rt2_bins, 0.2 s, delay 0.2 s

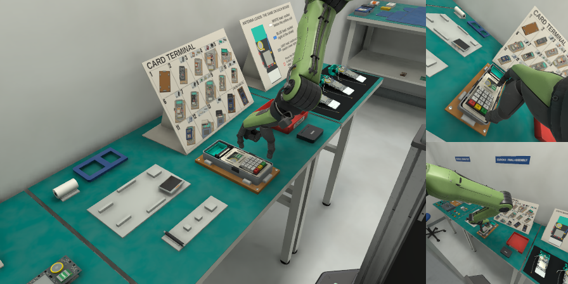R 150 -464 898, -5 1 -100, 10 -100 -1, 48, tips 15 4 124, 15 90 125, 6 44 74, -10 41 66. Base. Camera 804 -78 1443, -63 -52 -57, -64 77 0

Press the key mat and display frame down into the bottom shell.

0 128 128 121 128 128 128 126 128 128 128 128 128 128 128 128 128 128 128 128 128 128 128
